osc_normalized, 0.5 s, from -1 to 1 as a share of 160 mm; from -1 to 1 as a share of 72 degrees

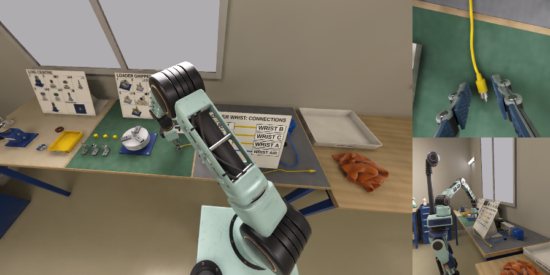R 459 349 870, 6 -13 -99, -89 -46 0, 36. Base. Camera -5 141 1559, 62 5 -79, 8 -100 0

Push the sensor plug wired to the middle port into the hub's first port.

[-0.001, -0.003, -0.018, 0.000, 0.000, 0.000, 1.00, 0.000, 0.000, 0.000]
